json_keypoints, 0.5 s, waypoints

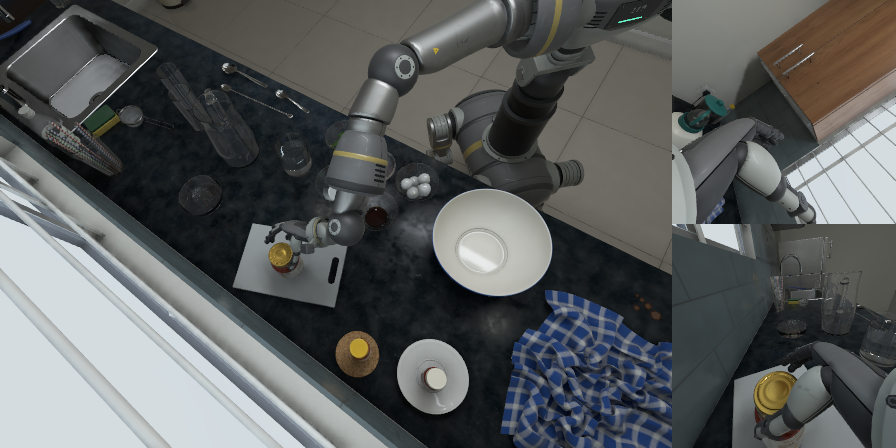R 450 -812 104, 34 -61 -71, -87 -49 0, 74, tips 13 -4 104, 20 82 106, 5 82 105, -9 34 50, -18 34 45. L 523 -148 526, 39 -90 17, -92 -39 1, 81, tips 13 10 103, 18 -89 104, 3 -90 105, -11 -90 102, -24 -88 86. Camera 743 -630 877, -40 -5 -92, 16 98 -13
{"right": {"points": [408.9, -738.4, 189.0, 491.1, -789.2, 103.8, 409.4, -835.1, 103.9], "thumb": [13.2, -4.4, 104.2], "index": [20.4, 82.3, 105.5], "middle": [5.2, 81.5, 105.3], "ring": [-8.7, 33.8, 49.9], "little": [-18.5, 33.5, 44.7]}, "left": {"points": [475.8, -39.7, 505.1, 476.3, -168.1, 526.5, 568.7, -128.5, 525.3], "thumb": [12.7, 10.4, 103.3], "index": [17.7, -89.1, 104.2], "middle": [3.3, -89.6, 105.2], "ring": [-10.5, -90.1, 102.1], "little": [-23.6, -87.9, 85.7]}}

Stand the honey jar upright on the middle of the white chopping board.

{"right": {"points": [401.4, -709.6, 246.2, 486.7, -758.7, 161.1, 399.0, -808.0, 161.1], "thumb": [12.6, -11.1, 103.5], "index": [20.3, 88.3, 105.0], "middle": [5.2, 89.6, 105.3], "ring": [-8.7, 34.0, 53.9], "little": [-17.6, 32.7, 49.8]}, "left": {"points": [475.8, -39.7, 505.2, 476.3, -168.0, 526.5, 568.8, -128.5, 525.3]}}
